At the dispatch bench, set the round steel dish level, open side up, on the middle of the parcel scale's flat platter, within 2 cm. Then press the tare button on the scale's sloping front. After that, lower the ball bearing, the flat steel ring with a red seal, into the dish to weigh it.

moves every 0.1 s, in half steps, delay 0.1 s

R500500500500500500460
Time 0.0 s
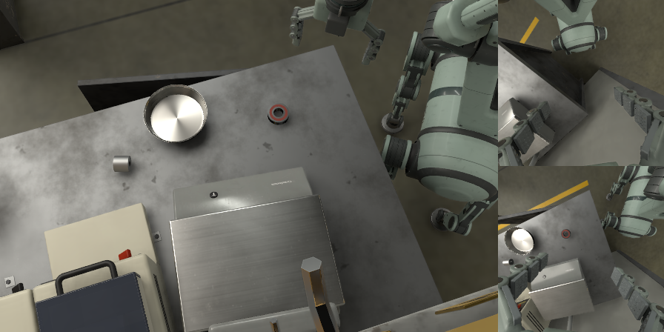C570 R538709378500600500595500468116e618676387 L631717329500600500595500468116e711679347

R490510501499500501460
R474524501498500504460
R456540502495500507500
R441554499494498511500e483500499
R433562500492498515460e482502495
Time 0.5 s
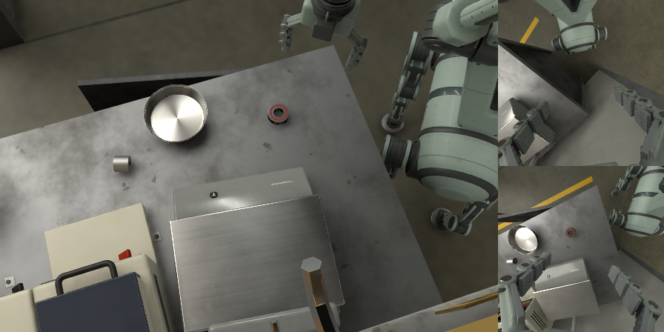C570 R529717378495600497595504469096e615677387 L631717329500600500595500468116e711679347

R429566501489498518460e479512476
R426566501487498519460
R426566501489500521463
R428566503489500521500
R428566500489498521500e468498507
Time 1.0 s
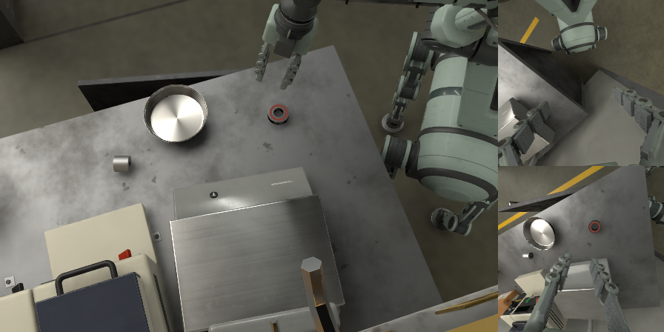C570 R509736379478597486594517469030e607679383 L631717329500600500595500468116e711679347

R426566498489498521500
R426566501489498521500
R429568501487498519500
R433570500489500518500e449500524
R439572498492500515500
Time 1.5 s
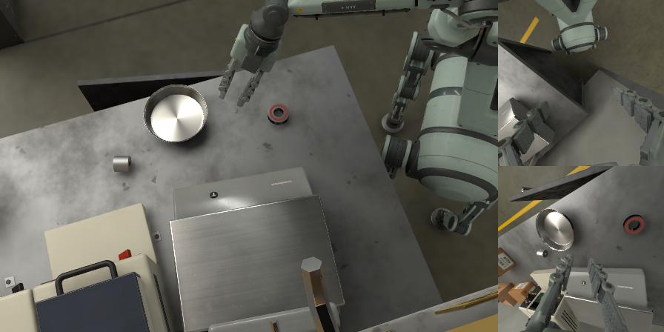C570 R489755379463590476590529468030e594679387 L631717329500600500595500468116e711679347

R446572497493500514500
R458564497
R473552497498500504500
R486532496
hold
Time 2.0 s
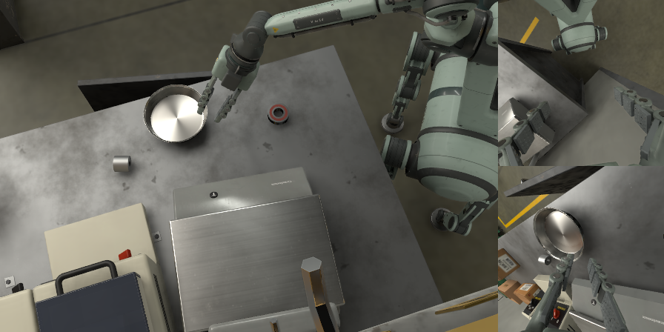C570 R479770378457586473588533467030e582681390 L631717329500600500595500468116e711679347

hold
hold
R500500500
R497504500
R492520497
R488536495e470508511
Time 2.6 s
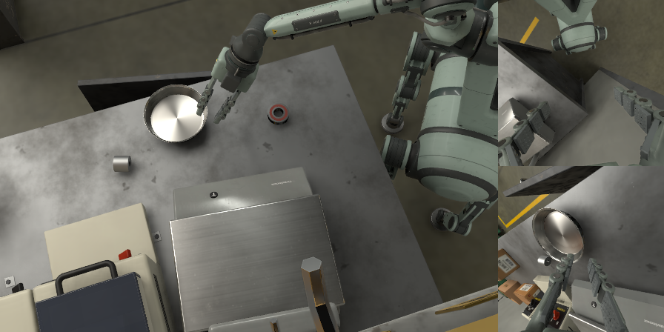C570 R479771378457586473588534467030e581682390 L631717329500600500595500468116e711679347

R485544495e467510514
R485538498500498500470e470512508
R490526498e479508503
R496514498e489504502
Re497502503
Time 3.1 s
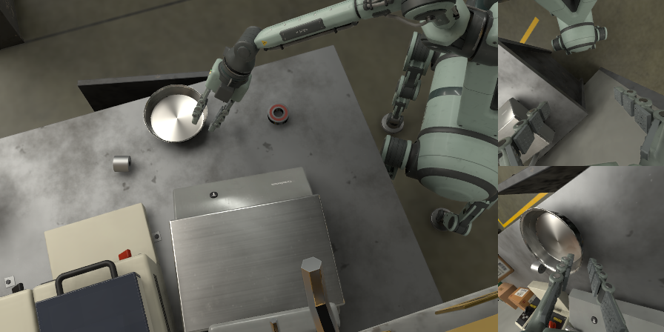C570 R476781377458586473589533468030e574684391 L630717329500600500595500468116e711679347

hold
hold
hold
R500500500
hold
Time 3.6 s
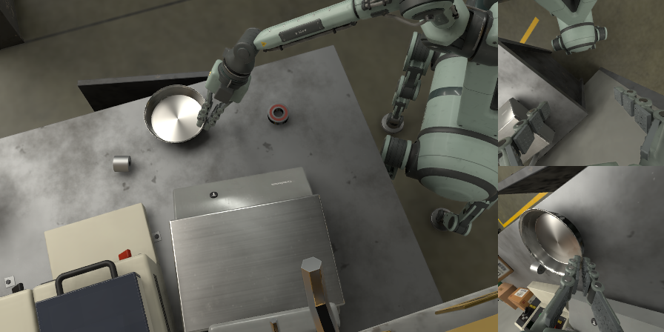C570 R476781377458586472589533468005e574684392 L631717329500600500595500468116e711679347

hold
R500480497
R503458492
R511432479
R521420463
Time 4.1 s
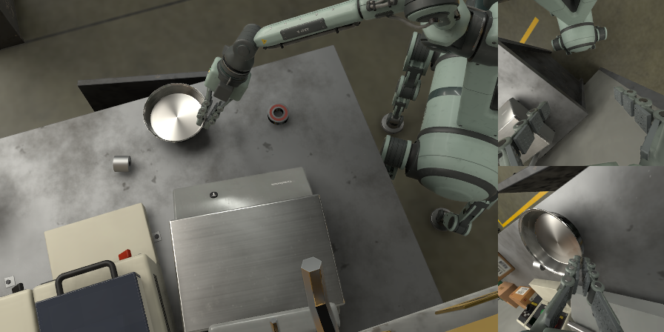C570 R477773375458587472589532468005e579683389 L630717329500600500595500468116e711679347

R529428439
R539446423
R542458415499500501500
R544460413e555506462
R544460413e553508466
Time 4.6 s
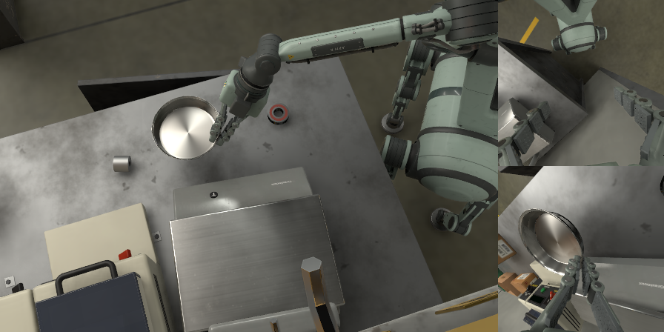C570 R487758354458586472589533467005e595684376 L630717329500600500595500468116e711679347

R544462413e550514463
R544464413e549518465
R545468412e545518466
R547474411e542522466
R547484408e537524467
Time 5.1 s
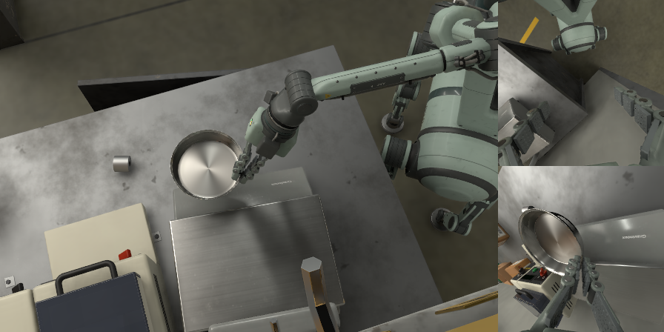C570 R500749329458587472589532467005e608689366 L631717329500600500595500468116e711679347

R545492406e533528468
R547496408e530530468
R547498408e527530470
R547498408e522530470
R545502412e517532471
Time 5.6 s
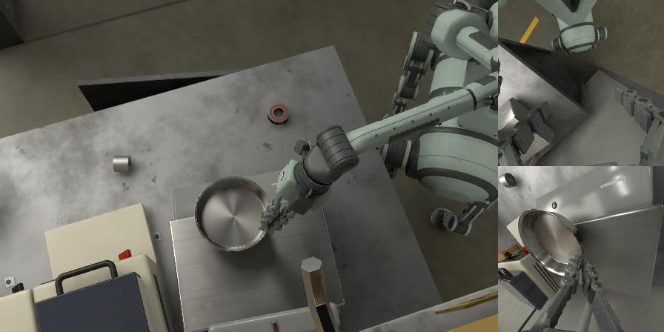C570 R513749303458587472589532467005e615698357 L631717329500600500595500468116e711679347

R542510418e513530475
R532518437e507518486
R521520460e503506495
R510510481
hold
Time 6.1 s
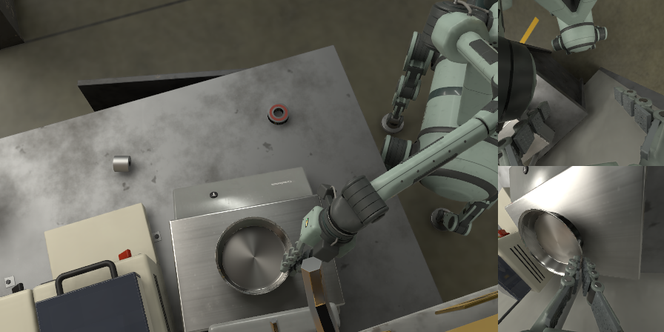C570 R521753288458586472589532467005e617703353 L631717329500600500595500468116e711679347

hold
hold
hold
hold
R500496503501500504500
hold
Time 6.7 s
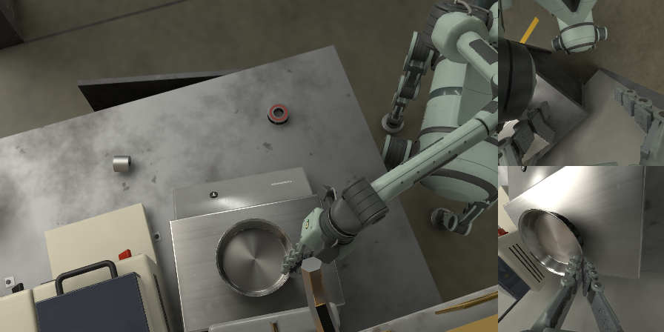C570 R521753288458586472589533468005e617703353 L631717329500600500595500468116e711679347

hold
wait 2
R500502500
R500506500
R501508501
R501508501
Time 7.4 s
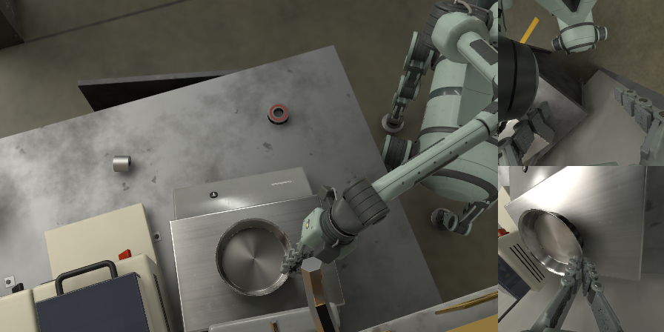C570 R521754288457586472589533468005e617703353 L630717329500600500595500468116e711679347

R500508500
R500506500
R500508500
R500512500e493496501
R500500500e497500500
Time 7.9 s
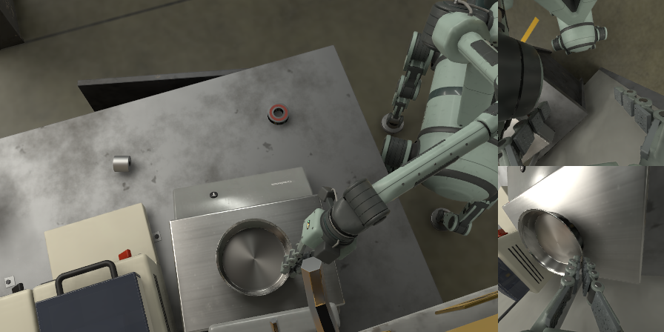C570 R521755288456585472588534468005e618703353 L631717329500600500595500468116e711679347

hold
hold
hold
hold
hold
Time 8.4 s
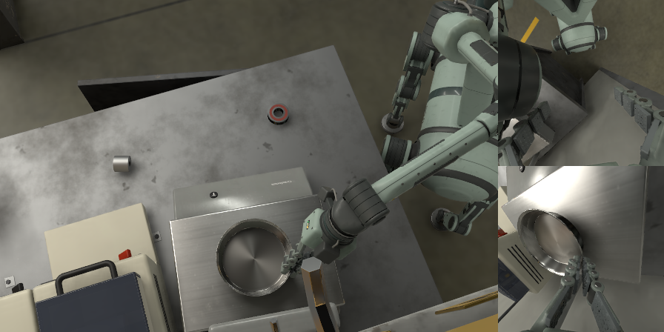C570 R521755288457586472588534468005e618703353 L631717329500600500595500468116e711679347

R500500500500500500518
hold
hold
hold
hold
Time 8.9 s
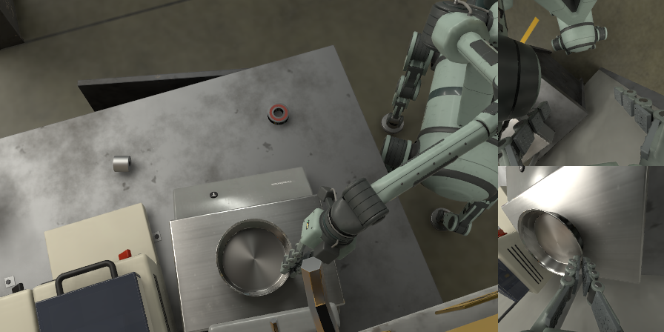C570 R521755288457586472589533468013e618703353 L631717329500600500595500468116e711679347

hold
hold
hold
hold
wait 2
R500502497
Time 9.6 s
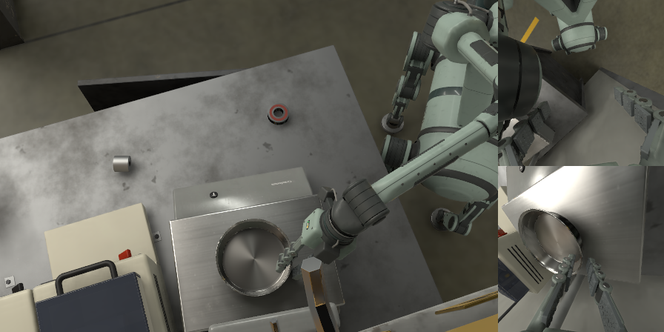C570 R521755288457586472588534468024e618703353 L631717329500600500595500468116e711679347

hold
hold
hold
R508478503
R515456505
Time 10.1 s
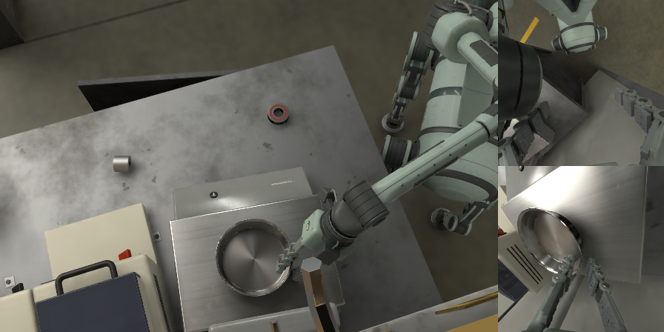C570 R521754288457586472588533468024e618703353 L630717329500600500595500468116e711679347

R515444511
R504448520500500497476
R484468536
R460488551499498496500
R444500566495494491500e453460534
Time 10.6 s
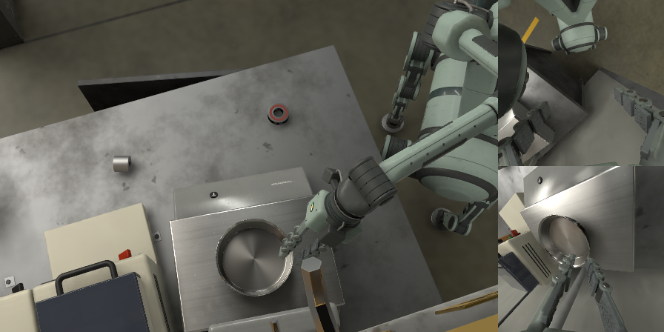C570 R519743296459587471589532468021e617698357 L631717329500600500595500468116e711679347

R436504575491492484500
R434506580491490478500
R434510577490488477500
R435522574489486475500
R437530574489486475500e390488560
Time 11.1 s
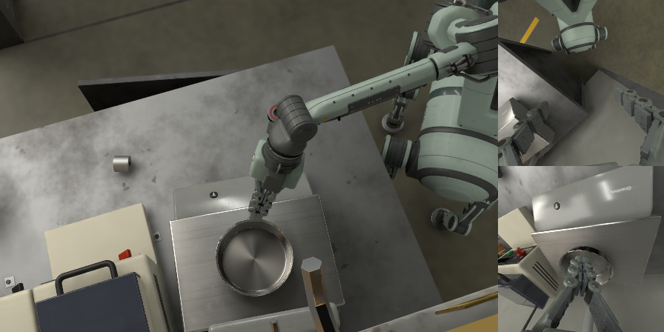C570 R501746317481590460597510476000e593688371 L631717329500600500595500468116e711679347

R439538573489488475500e391502561
R440538571490488477500e392516559
R441542569491488478500
R444546560493490483500
R458558534495494488500
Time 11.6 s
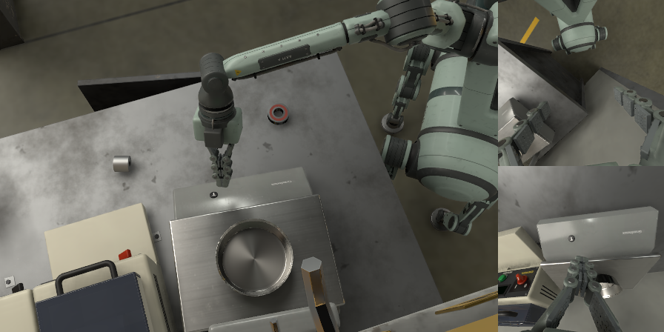C570 R484757336506587451598487488000e563694386 L631717329500600500595500468116e711679347

R475564508496498493500
R491556490
R500542482
R504522486
R502508496
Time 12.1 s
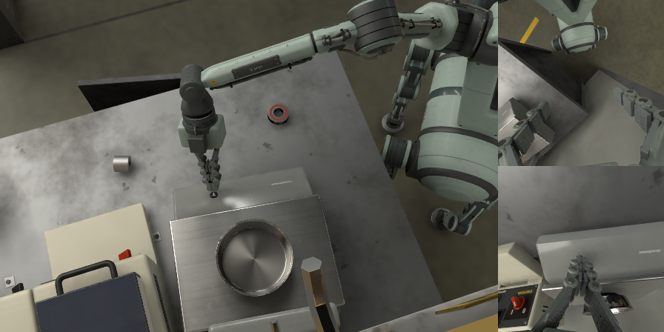C570 R481770335509586450598483489000e557700385 L631717329500600500595500468116e711679347

hold
hold
hold
R499502496
R499504493
R499508493
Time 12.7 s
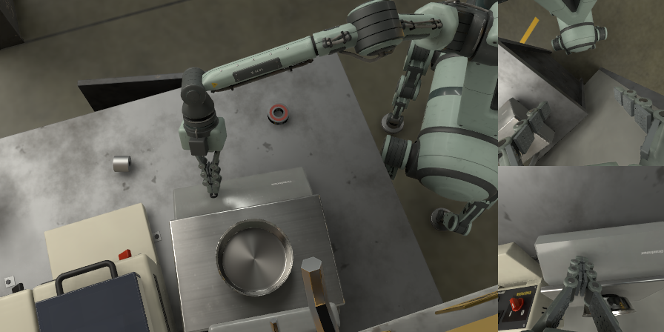C570 R481771334509586450598484489000e557701384 L631717329500600500595500468116e711679347

R500510494
R500510494
R502508493
R502508493e497500503
R502510493
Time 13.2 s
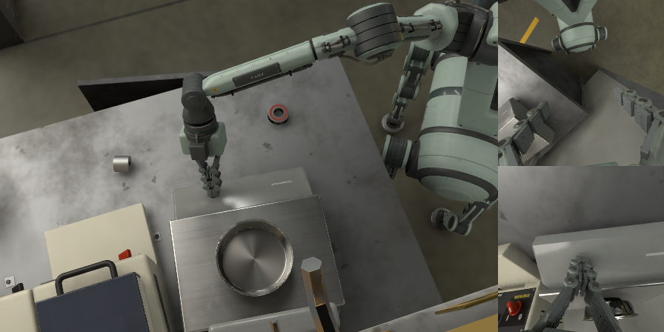C570 R481773333509586450598484489000e556702384 L631717330500600500595500468116e711679347

R502512490
R502516490
R500502497
hold
hold
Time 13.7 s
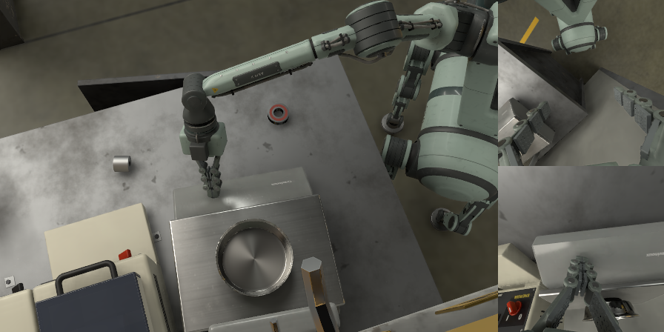C570 R481773333509586450598484489000e556701384 L631717329500600500595500468116e711679347

hold
hold
hold
R498482510
R500462524500500500540
R507450544500500500540
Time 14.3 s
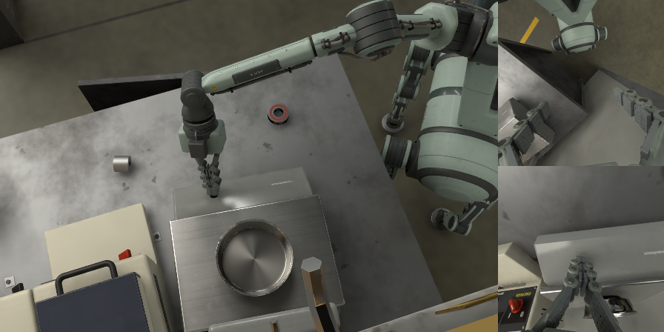C570 R481769335509586450598484489000e557700385 L630717329500600500595500468116e711679347

R518450559500502503540
R537466569501504504540
R553486578501508504540e566436535
R562496582502508506540e574442523
R563500583502508506540e578456501
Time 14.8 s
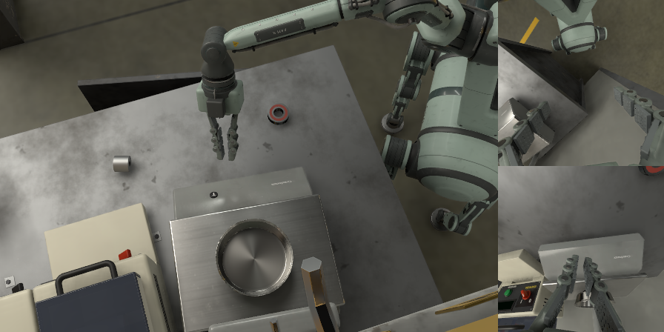C570 R492762355502586449598488484026e572684393 L631717329500600500595500468116e711679347

R564500582504510507540e579470478
R564500582504510507536e577482464
R563500580502510506500e569490463
R563502580502510506500e559496470
R559512576502508506500e547504466
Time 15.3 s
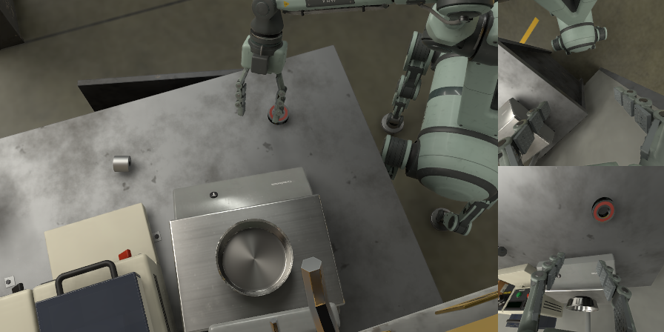C570 R510762378490586451596496473076e593679387 L631717329500600500595500468116e711679347

R554526567502506506500e531504478
R540550545503506503500e512502492
R526566523501504501500e492502497
R512566505503502500500e479506494
R502552496
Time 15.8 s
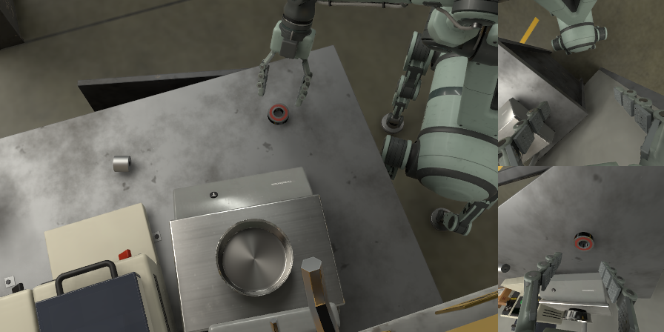C570 R519775389484586452595500469075e595679384 L631717329500600500595500468116e711679347

R499526496
R499508499
hold
hold
R499512496
R499522493
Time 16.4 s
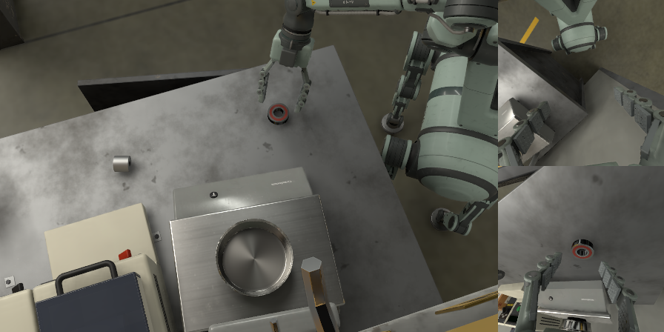C570 R519779388484587453595500469075e592680383 L631717329500600500595500468116e711679347

R499528493
R498526494500500500460
R499518496500500500460
R499512496500500500460
hold
